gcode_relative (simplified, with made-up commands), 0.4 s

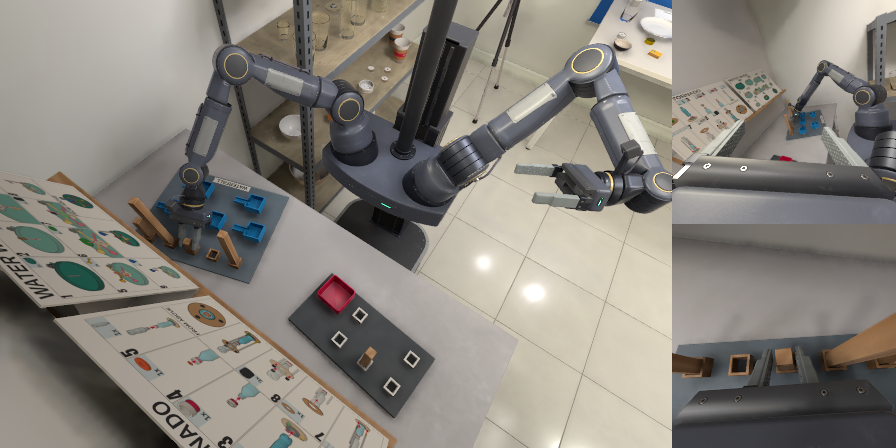R 636 -369 54, 62 20 -76, 31 -95 0, 32. L 233 349 475, 44 -89 -7, -84 -39 -39, 110. Base. Camera 823 249 1021, -45 -26 -86, -56 83 4

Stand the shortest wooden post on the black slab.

T1 G91 G1 X-0.2 Y0.0 Z5.4 A0.0 B0.0 C0.0 S0.0
